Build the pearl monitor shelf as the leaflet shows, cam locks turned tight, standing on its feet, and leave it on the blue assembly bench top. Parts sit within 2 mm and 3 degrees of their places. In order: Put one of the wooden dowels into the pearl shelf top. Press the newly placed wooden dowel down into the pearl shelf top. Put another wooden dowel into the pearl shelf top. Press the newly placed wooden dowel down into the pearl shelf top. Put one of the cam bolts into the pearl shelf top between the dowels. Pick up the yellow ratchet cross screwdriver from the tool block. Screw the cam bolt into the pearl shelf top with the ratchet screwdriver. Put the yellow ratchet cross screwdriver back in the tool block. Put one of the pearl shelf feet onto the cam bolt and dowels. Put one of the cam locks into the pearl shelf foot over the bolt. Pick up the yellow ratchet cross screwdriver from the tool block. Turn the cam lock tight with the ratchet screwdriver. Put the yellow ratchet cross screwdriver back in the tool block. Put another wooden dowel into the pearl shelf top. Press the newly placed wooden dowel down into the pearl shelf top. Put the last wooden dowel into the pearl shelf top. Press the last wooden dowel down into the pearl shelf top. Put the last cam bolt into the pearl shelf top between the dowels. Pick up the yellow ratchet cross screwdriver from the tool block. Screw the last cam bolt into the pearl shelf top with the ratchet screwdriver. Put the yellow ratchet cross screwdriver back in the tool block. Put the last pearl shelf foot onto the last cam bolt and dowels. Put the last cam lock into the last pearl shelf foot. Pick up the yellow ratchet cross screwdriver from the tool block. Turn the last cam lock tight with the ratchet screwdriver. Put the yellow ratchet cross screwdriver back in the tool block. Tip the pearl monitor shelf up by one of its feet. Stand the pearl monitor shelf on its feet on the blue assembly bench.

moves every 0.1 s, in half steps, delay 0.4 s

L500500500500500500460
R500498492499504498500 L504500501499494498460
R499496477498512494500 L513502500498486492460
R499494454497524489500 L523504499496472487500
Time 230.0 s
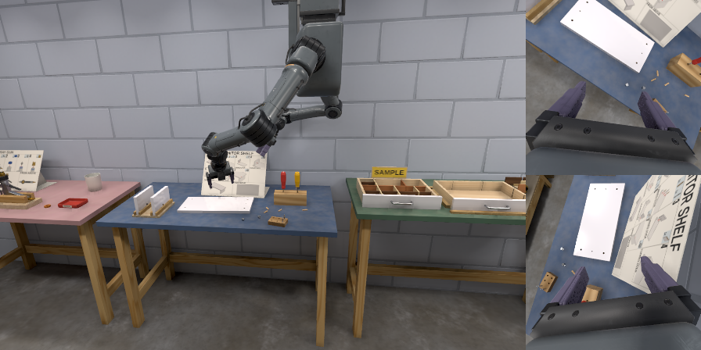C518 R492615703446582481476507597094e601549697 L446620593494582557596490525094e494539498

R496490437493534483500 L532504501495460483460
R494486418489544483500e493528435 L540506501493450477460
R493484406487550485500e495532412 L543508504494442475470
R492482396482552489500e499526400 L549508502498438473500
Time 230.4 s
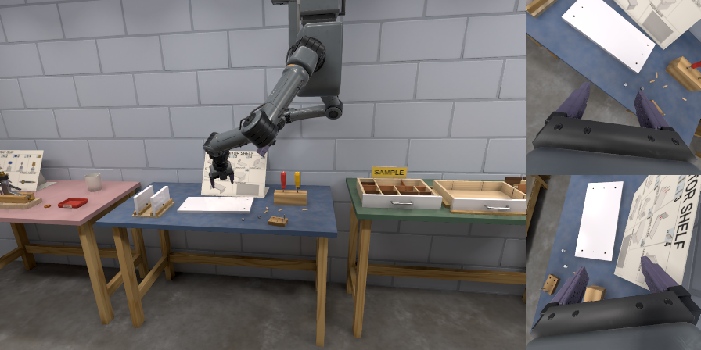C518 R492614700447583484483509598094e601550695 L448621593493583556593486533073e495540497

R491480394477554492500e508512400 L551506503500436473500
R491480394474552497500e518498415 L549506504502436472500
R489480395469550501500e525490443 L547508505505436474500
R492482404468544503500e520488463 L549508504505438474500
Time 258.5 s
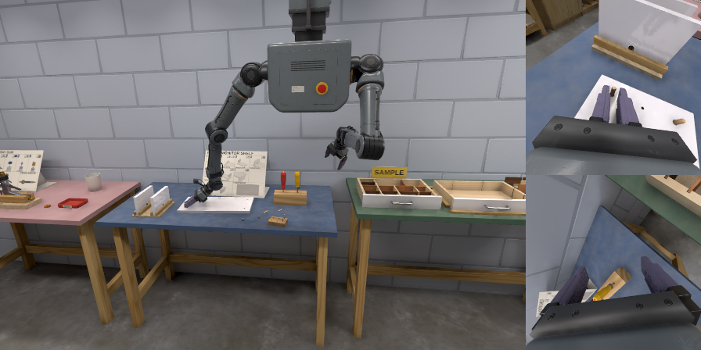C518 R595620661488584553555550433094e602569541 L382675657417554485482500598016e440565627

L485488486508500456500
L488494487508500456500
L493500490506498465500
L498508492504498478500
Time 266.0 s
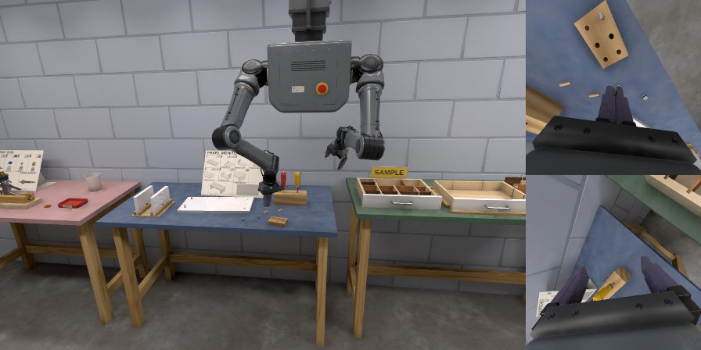C518 R595620661488584553555550433094e602569541 L497662618486598511416494446005e461558557

L420502534520436496500
L421502536521436494500
L421504536521436492500e539516505
L423504536518436490500e538522514
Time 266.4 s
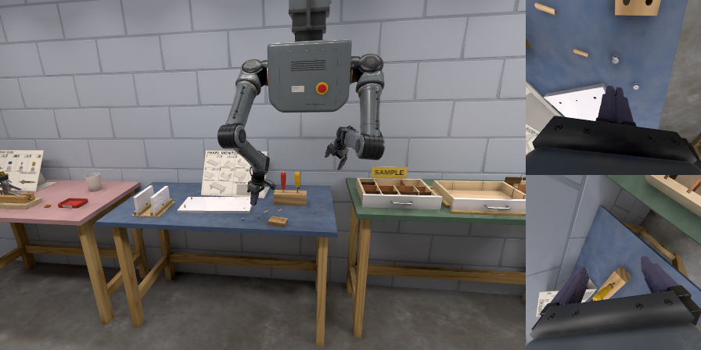C518 R595620661488584553555550433094e602569541 L479663627479596517452505412005e467556552

L424502537517436489500e542528523
L424504537519436488500e545534530
L423504536517436489500e539538540
L423504536517436487500e534540552
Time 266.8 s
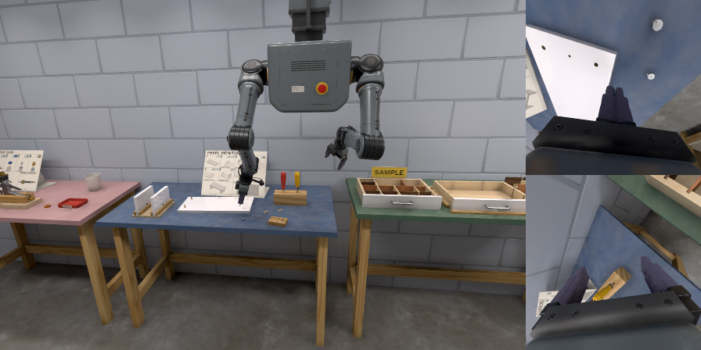C518 R595620661488584553555550433094e602569541 L462664635475595520500520402005e476558551

L423504536516436485500e529542562
L423504536514436483500
L422504534512438484500
L422504534512436484500
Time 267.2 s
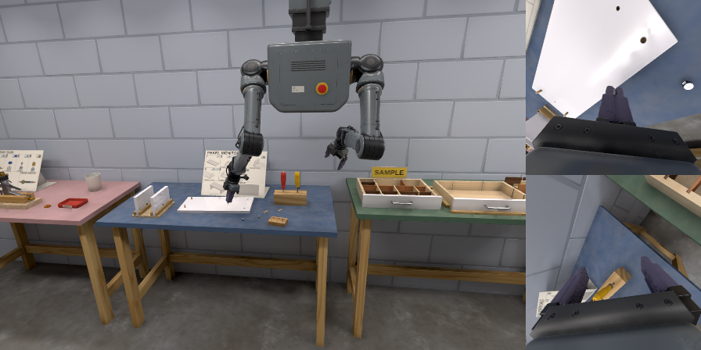C518 R595619661488584553555550433094e602569541 L445665643474595519548530418005e485565558

L424504533509436483500
L427504534507436483500
L425502535506436484500e467522593
L424502533503436482500
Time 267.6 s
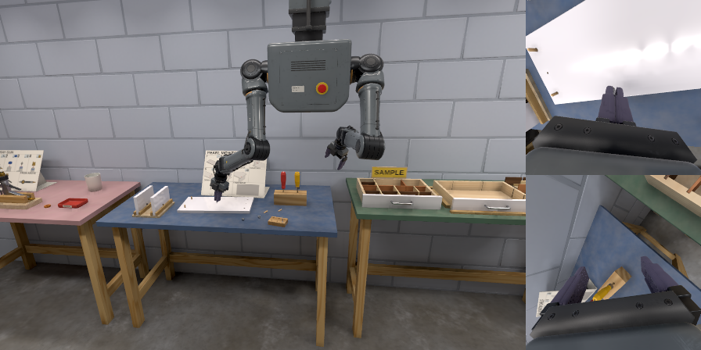C518 R595620661488584553555550433094e602569541 L427666651477596518584528455005e491575574

L424502531501434483500
L426504533499436484500e444496598
L428504532497436484500e434486599
L430502531495436485500e422474594
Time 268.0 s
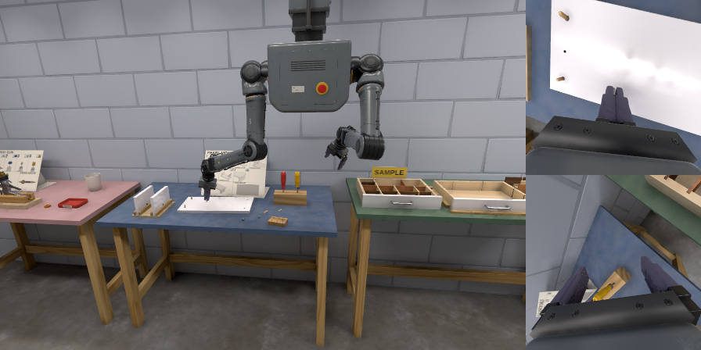C518 R595620661488584553555550433094e602569541 L411667658483598513599517503005e488582596

L435502528494444487500e417466585
L444502521492454488500e419458577
L460500514493466492500e434460557
L476498509494476495500
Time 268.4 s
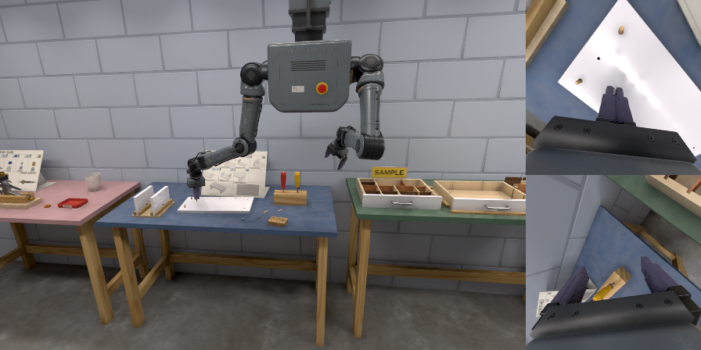C518 R595619661488584553555550433094e602569541 L395669666492599507586503550005e475581618

L490500503
hold
L500500500500500500500
hold
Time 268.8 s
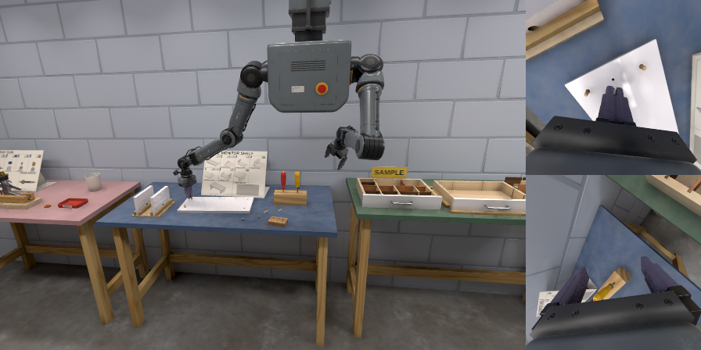C518 R595619661488584553555550433094e602569541 L385669671499600501566500575005e458573635

L498502501
L495512504
L493520506
L493518506
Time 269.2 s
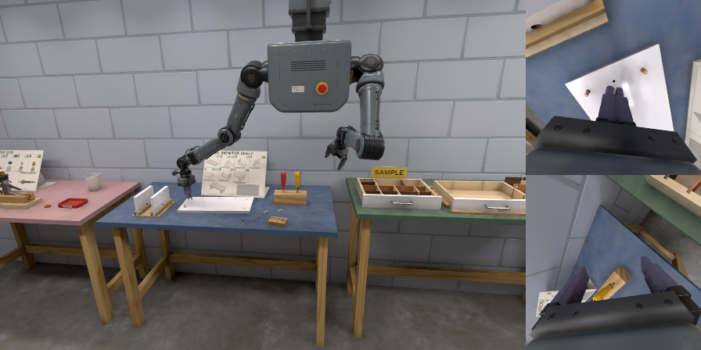C518 R595620661488584553555550433094e602569541 L384669671500600500563500577005e455570637

L498514501
L500512500
L500512500
L502508499
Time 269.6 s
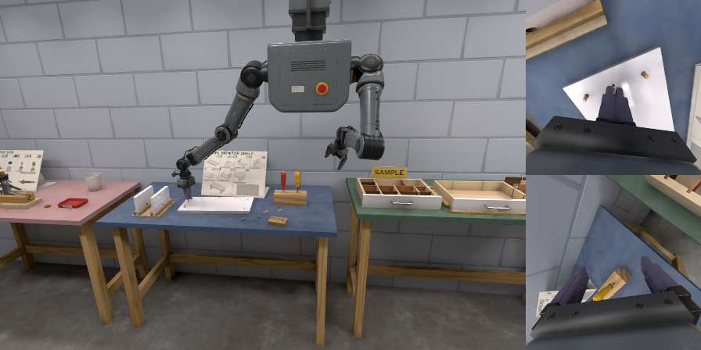C518 R595620661488584553555550433094e602569541 L383672672500600500564500577005e451568638

L502506499501498502500
hold
hold
L502486499
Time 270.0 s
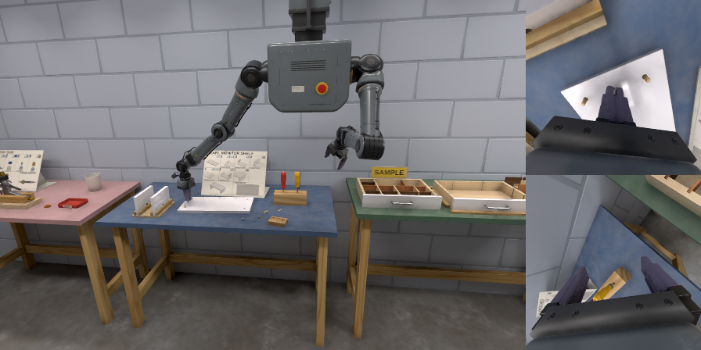C518 R595620661488584553555550433094e602569541 L383674672501600500564500577005e447565640

L501468498502502501500e542526500
L507462496e543524498
L509470495e534520494
L507496494e510508499
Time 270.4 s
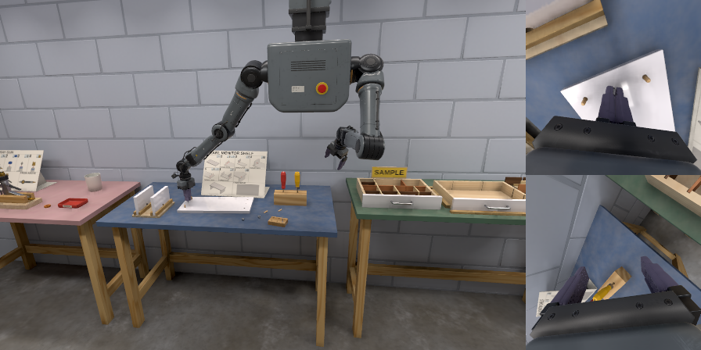C518 R595620661488584553555550433094e602569541 L383674672500600500563500578005e447565640

L503520497e488496502
L500518500
hold
L500500500500500500500
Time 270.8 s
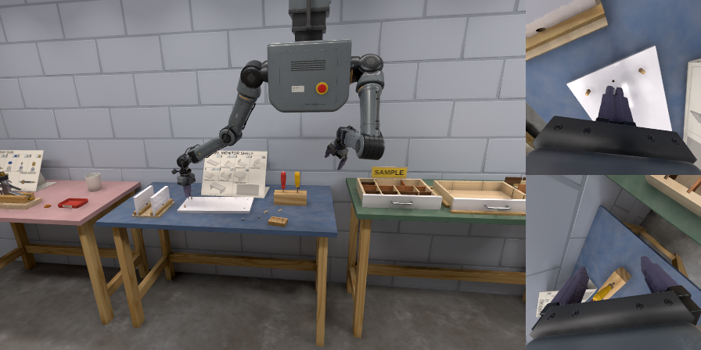C518 R595620661488584553555550433094e602569541 L384667671499600501564500577005e457570639

hold
L498500501
L497508503498500499500
L493516504497500497500
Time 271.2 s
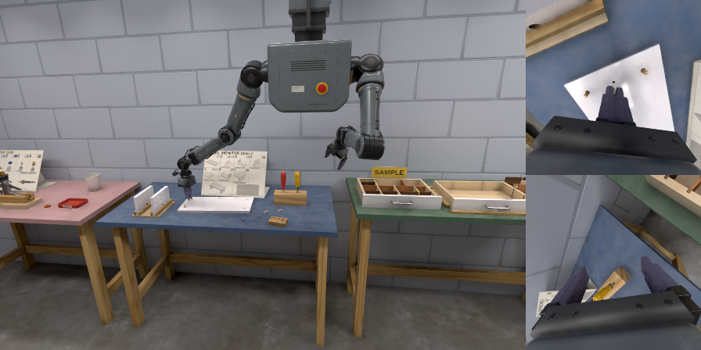C518 R595620661488584553555550433094e602569541 L384670671499600501564500577005e455570639

L493516504
L498512501
L502510499
hold
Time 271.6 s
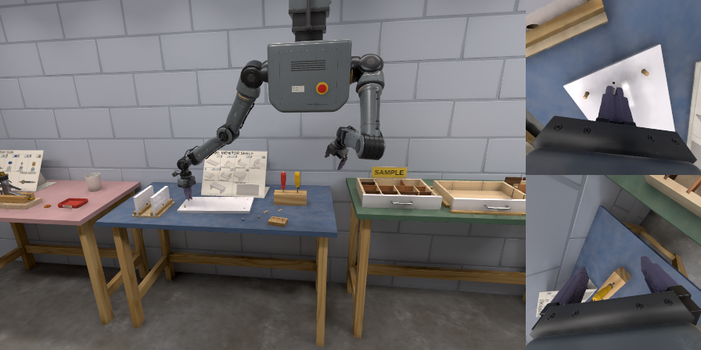C518 R595620661488584553555550433094e602569541 L384671671500600500564500577005e453568639

hold
hold
L502484499501500502500
L502466499501498504500
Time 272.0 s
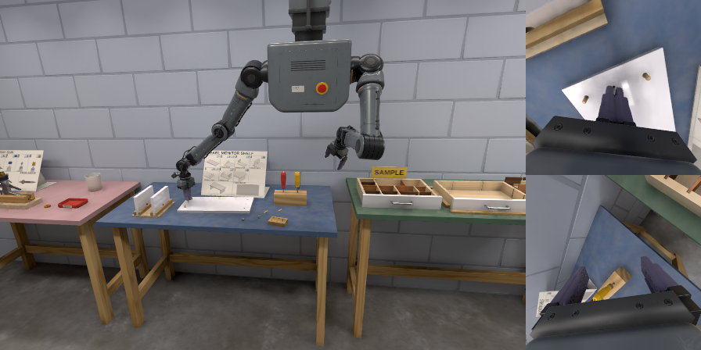C518 R595620661488584553555550433094e602569541 L383673671501600499564500577005e447564641

L507462496
L508470493500500500500
L507496494
L505520496
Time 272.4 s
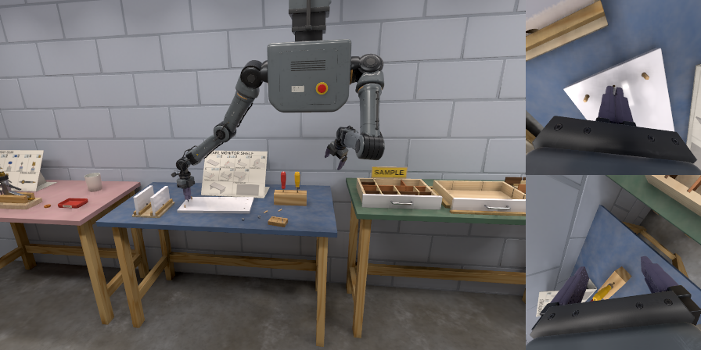C518 R595620661488584553555550433094e602569541 L383670671500600500563500577005e450566641

L502518499
hold
hold
hold
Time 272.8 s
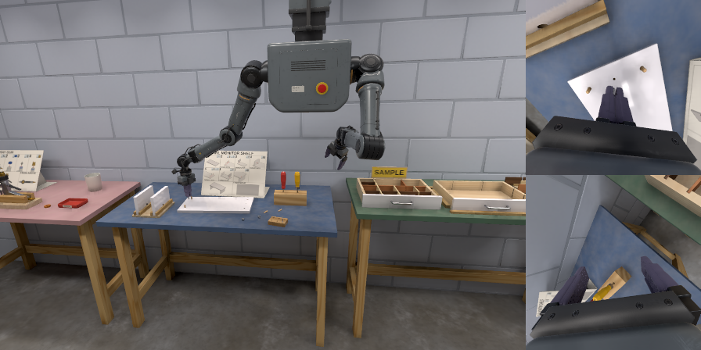C518 R595620661488584553555550433094e602569541 L384667670500600500563500578005e457571639

L493512506497500497500
L490522509496502495500
L488516508497502497500
L495514504
L501514502e463474503
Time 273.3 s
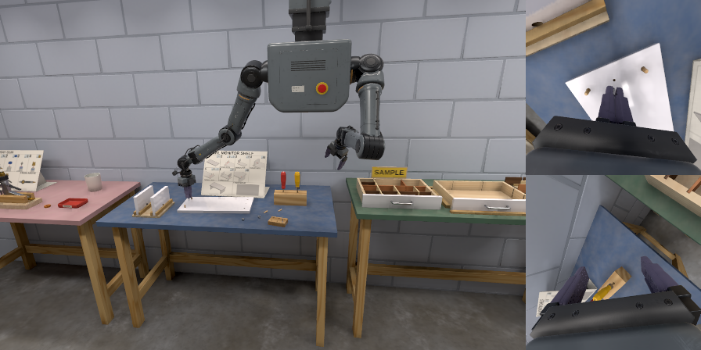C518 R595620661488584553555550433094e602569541 L385669670500600500563500578005e456570639

L500512500e471480500
L501512498500500500500e482488497
L505510496
hold
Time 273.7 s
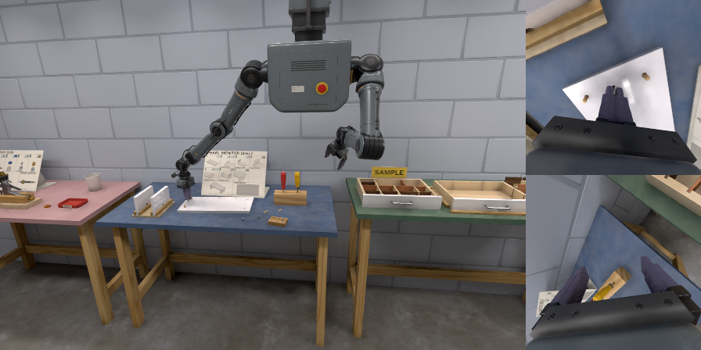C518 R595620661488584553555550433094e602569541 L383673672503600497564500577005e444561642

L507510496500500500500
hold
hold
L505488496501504502500
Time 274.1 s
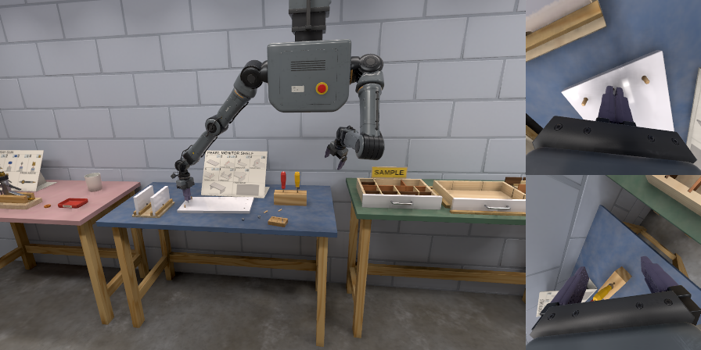C518 R595620661488584553555550433094e602569541 L382673672503600497564500577005e440558642

L507468494498512501500e571550508
L508462493498528501500e559538501
L499464496500546500500e542530487
L498472494500560500500e530526474
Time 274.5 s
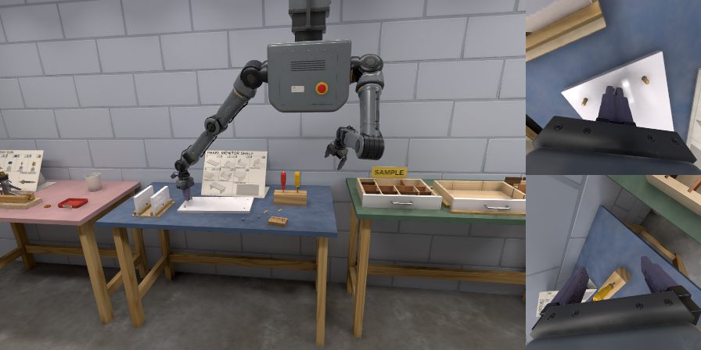C518 R595620661488584553555550433094e602569541 L382674672503600498563500577005e439557642

L501482496500566500500e521524471
L499496496500568500500
L498510494500566500500
L498520494500560500500
